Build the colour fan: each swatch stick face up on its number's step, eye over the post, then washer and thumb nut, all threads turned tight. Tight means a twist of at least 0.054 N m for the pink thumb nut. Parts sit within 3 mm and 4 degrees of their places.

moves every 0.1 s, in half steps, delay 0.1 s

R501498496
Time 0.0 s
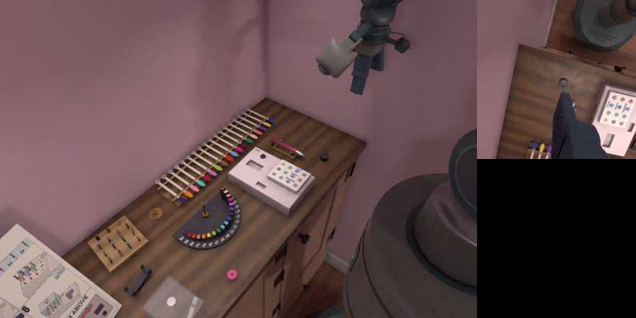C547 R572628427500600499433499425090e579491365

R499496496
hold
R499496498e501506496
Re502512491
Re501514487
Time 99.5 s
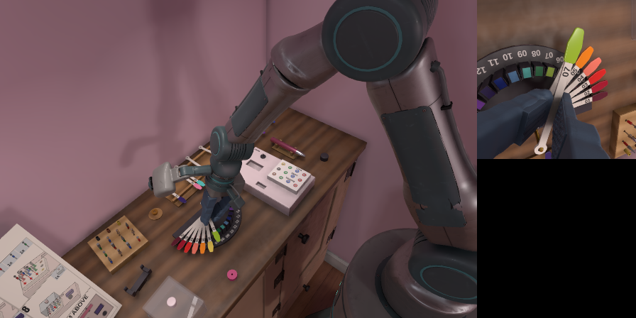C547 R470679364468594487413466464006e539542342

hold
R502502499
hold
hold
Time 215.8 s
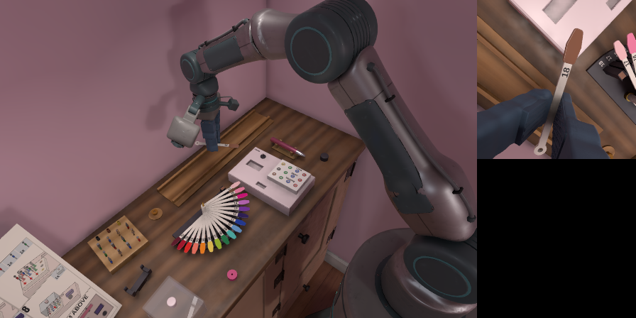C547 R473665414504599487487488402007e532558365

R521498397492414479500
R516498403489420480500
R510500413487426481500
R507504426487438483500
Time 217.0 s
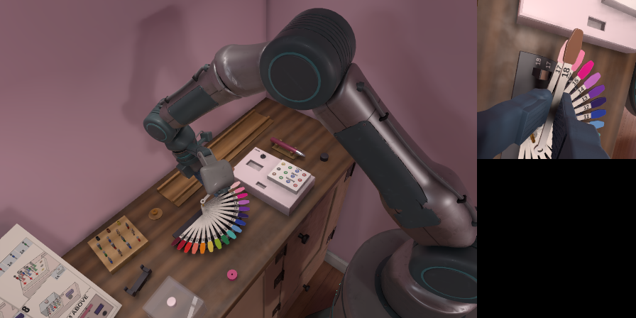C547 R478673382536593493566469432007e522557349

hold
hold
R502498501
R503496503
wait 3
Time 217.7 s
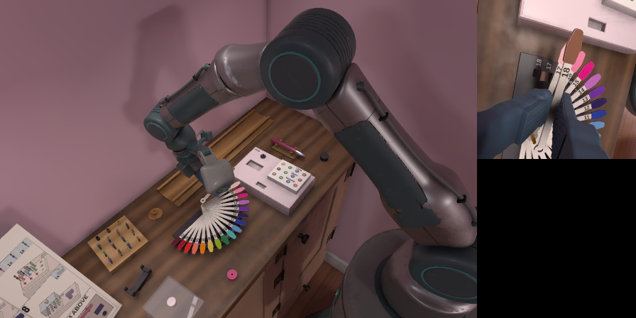C547 R478672383536593493566469432007e522557349

R500500500
R499504502502498499500
R497508505
R499508502502498501500
R502508501
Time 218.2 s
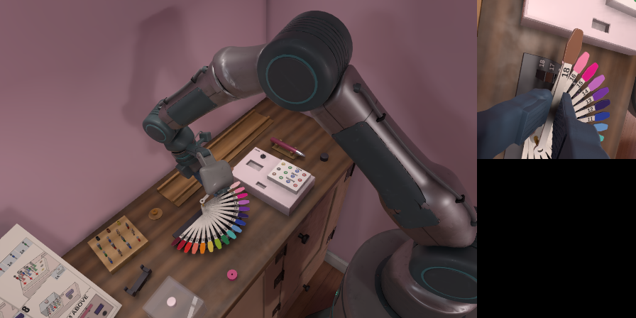C547 R477674383537593494566469432007e521558349

R504508499
R504508499
R502506499
R502504499
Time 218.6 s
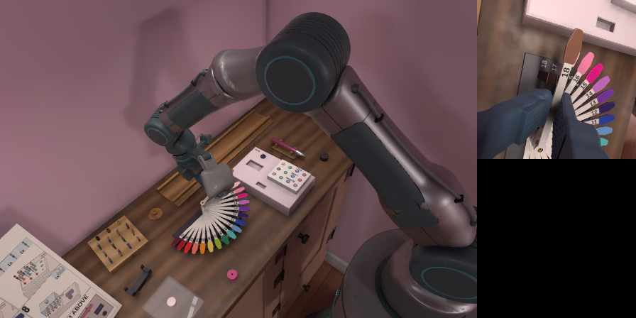C547 R477676383536593494567470432007e520558349

R502502499500500500500
hold
hold
R502498499498500499500
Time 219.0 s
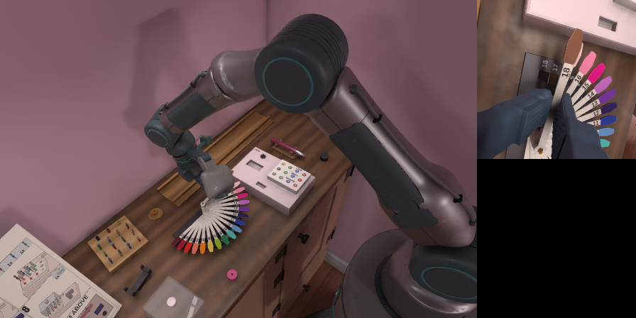C547 R477677383536593494567470432007e520559350

R502498499497502497500
R504498499494502493500
R504498499492502492500
R504498499
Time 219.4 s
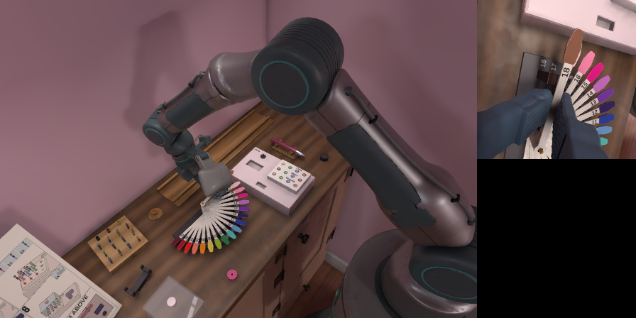C547 R477677383539591491565465432007e519560351

R504498499498500499504
R504496499500500500500
R502498499
hold
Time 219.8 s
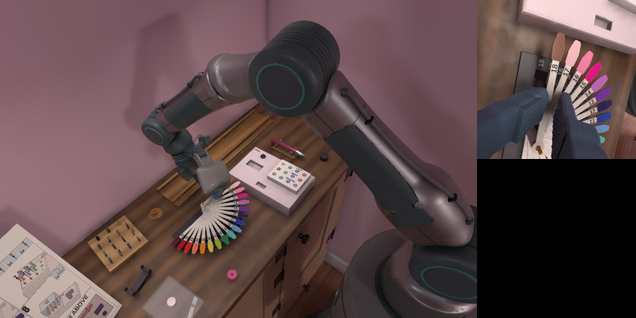C547 R477677383541591489564463433011e518562352

hold
hold
R504484499500500500513
R502470499
R495452497504506501500
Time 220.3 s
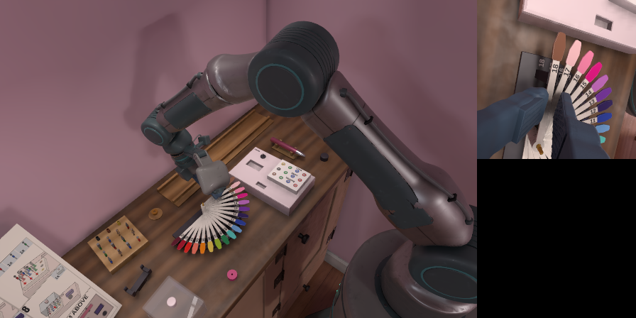C547 R477676383541591489564463433011e518562352

R488446495507514502500
R475458490512526505500
R462478487515540509500
R443494486520556513500
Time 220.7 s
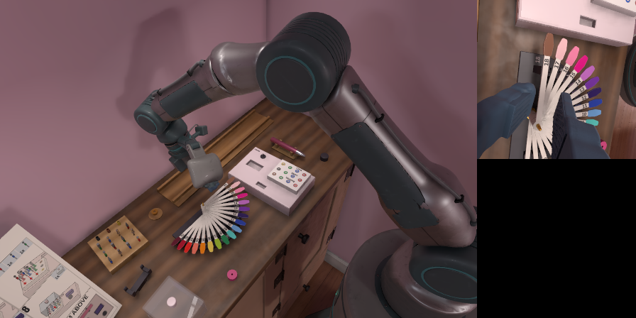C547 R474667382538592490558468425024e521558349

R430498485523570517500
R421498483523580519500
R415498485520584520500
R412500488516588521500
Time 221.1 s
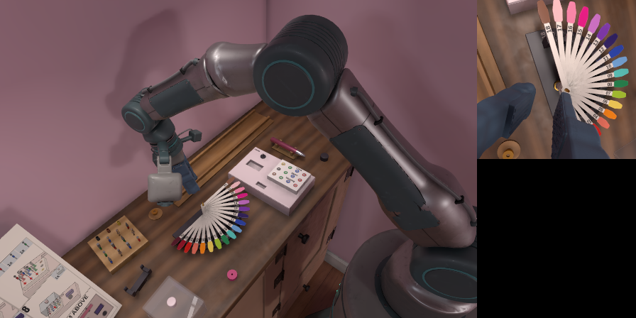C547 R460667379524597491518486403024e519558347

R413502492512588522500
R416512495508584521500
R421526498506580521500
R432546501503568518500
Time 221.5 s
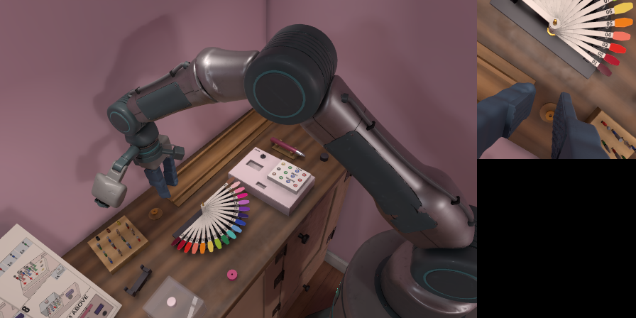C547 R442668377506599491459494409024e516561346

R449558503500552515500
R466560503499536511500
R480554503500522508500
R492538500500510506500
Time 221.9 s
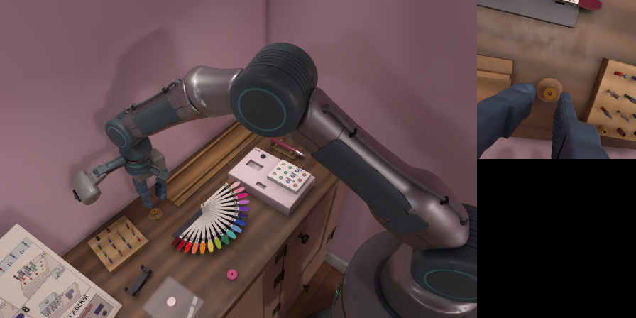C547 R430679378494599492427490433024e510568348

R500522500
R502508501
R504502501
hold
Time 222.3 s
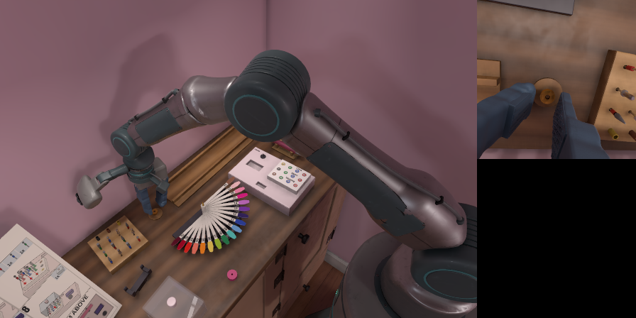C547 R428685378491599492424488436024e509571349

hold
R500506500
R499516498
R499522498
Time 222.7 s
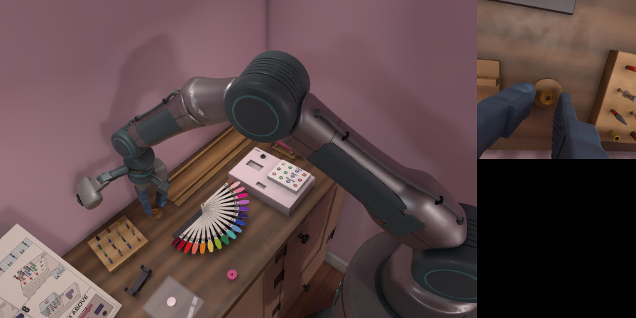C547 R428687378491599492424488436024e508571349

R500518500
R502516499
R504512499
R504510501
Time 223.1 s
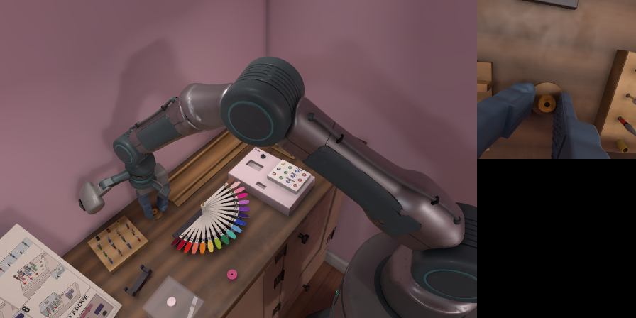C547 R428691377491599492424488436024e507574349

R502506501
hold
hold
R502502499500500500490
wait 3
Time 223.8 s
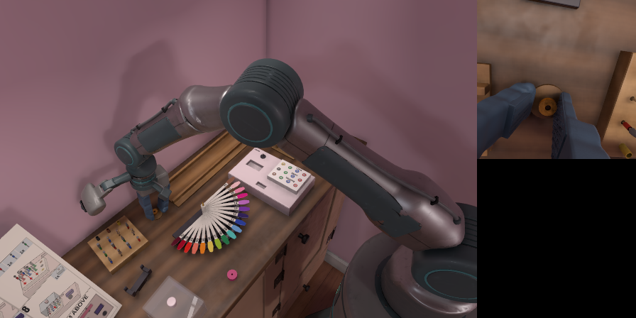C547 R428692377491599492424488436024e506575349

hold
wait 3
R502502501500500500497
hold
hold
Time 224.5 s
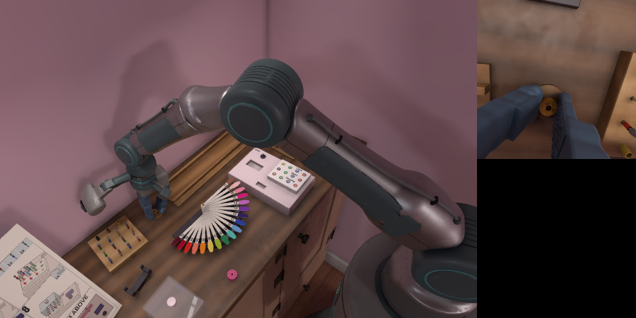C547 R428692378491599492424488436016e506575349

R504488499
R504468499
R508436498
R516412498
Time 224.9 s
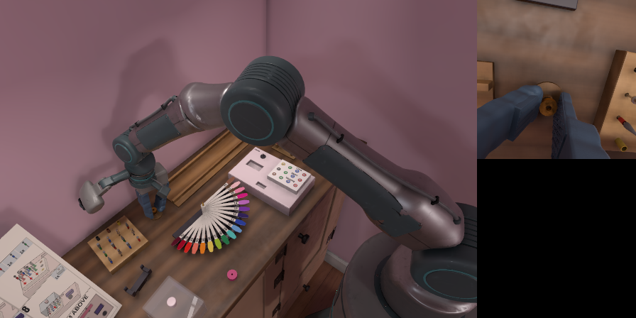C547 R428688377491599492424488436016e507573349

R528402497
R540410496500506500500
R552434495501532498500
R563462496501562496500
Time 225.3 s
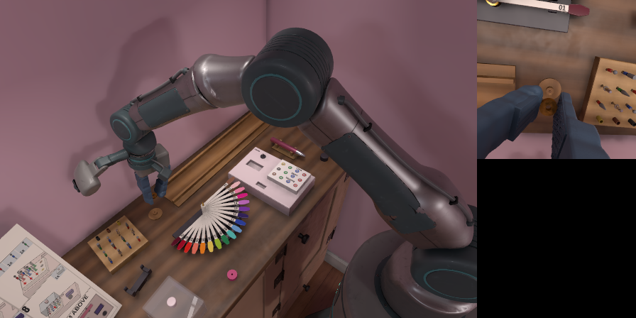C547 R434670377490599493422488439016e515562346

R567484497498582494500
R570492500501590496500
R573496504501592498500
R573496504502592499500
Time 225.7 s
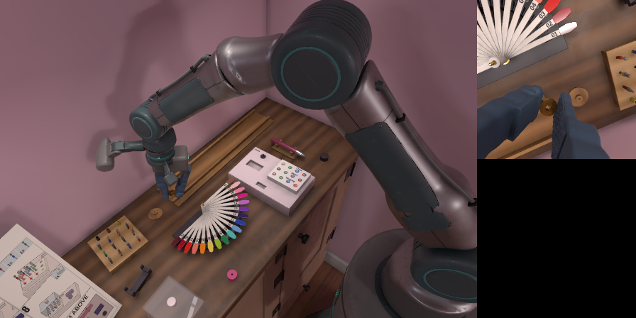C547 R448667376491600499401491493016e525552342

R570498506501590502500
R565498510502584501500
R556502510502570501500
R545508507501554502500
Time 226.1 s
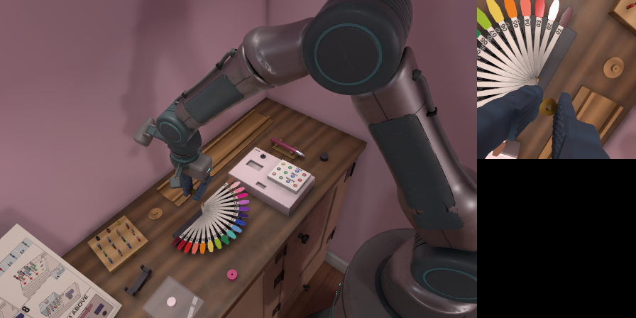C547 R461667378491599506416489552016e533545340

R530520505501536502500
R518530504500522500500
R511532501502510499500
R504522501
